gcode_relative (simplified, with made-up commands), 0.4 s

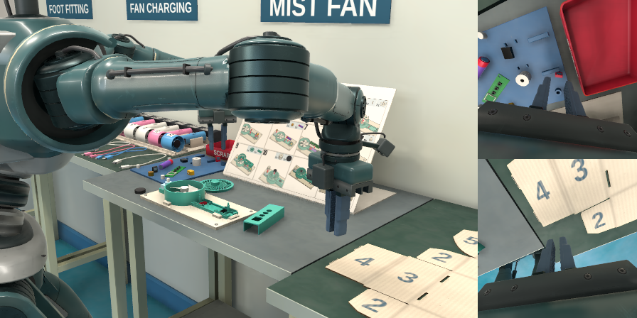R 439 -339 98, 0 0 -100, 3 -100 0, 10. L 588 399 58, 0 -1 -100, 95 -31 0, 25. Base. Camera -109 -980 452, 47 84 -27, 87 -49 0

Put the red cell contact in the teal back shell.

T2 G91 G1 X2.3 Y3.5 Z-10.6 A0.3 B-0.1 C4.3 S25.4
